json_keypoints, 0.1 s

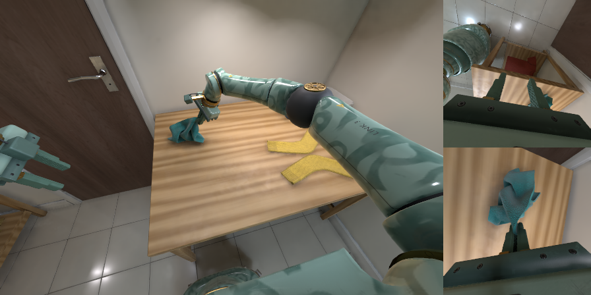R 702 -56 95, 27 34 -90, 87 32 38, 3. L 452 316 196, 7 -21 -97, 100 8 5, 46. Base. Head -14 49. Camera 176 -20 509, 64 -16 -75, -25 -97 0
{"right": {"points": [669.9, -96.8, 202.7, 692.5, -60.0, 90.1, 712.4, -52.6, 98.9]}, "left": {"points": [443.9, 341.6, 313.1, 484.8, 318.5, 197.8, 419.0, 313.3, 194.5]}, "base": [0.0, 0.0, 0.000], "head": [-0.251, 0.851]}

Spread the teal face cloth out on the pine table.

{"right": {"points": [652.2, -95.3, 262.9, 673.0, -57.0, 150.6, 691.0, -51.7, 157.6]}, "left": {"points": [442.8, 336.8, 311.8, 492.8, 292.2, 206.9, 427.9, 280.8, 201.6]}, "head": [-0.252, 0.851]}
